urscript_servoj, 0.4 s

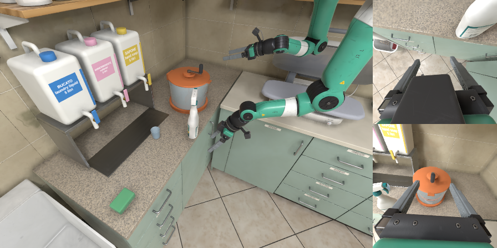R joints -37 -26 131 125 64 57, 320 -184 1257, 89 -26 -38, -27 -96 3, 80. L joints 0 -6 78 0 -43 0, 329 200 984, 48 0 -88, 0 -100 0, 80. Torso joints 612. Base. Camera 319 772 1618, 17 -72 -68, -97 -23 1
servoj([-0.6450, -0.4597, 2.2940, 2.1773, 1.1215, 0.9977]) # right
rq_move(0) # right
servoj([0.0000, -0.1098, 1.3623, -0.0003, -0.7526, 0.0004]) # left
rq_move(0) # left
set_torso([0.612])
set_base([0.000, 0.000, 0.0000])

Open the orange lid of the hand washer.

servoj([-0.6454, -0.4603, 2.2901, 2.1754, 1.1193, 1.0020]) # right
servoj([0.0000, -0.1086, 1.3562, -0.0003, -0.7477, 0.0004]) # left
set_torso([0.604])
